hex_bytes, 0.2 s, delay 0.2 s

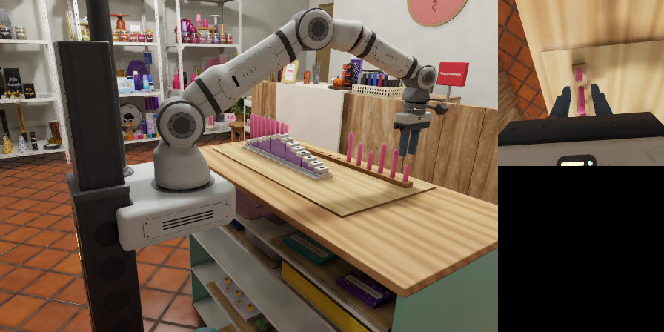R 494 286 1037, -1 100 1, -86 0 -52, 34. Base. Camera 409, 0 31 95, 100 -1 0

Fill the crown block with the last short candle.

8078038D6800800800B0F800800800
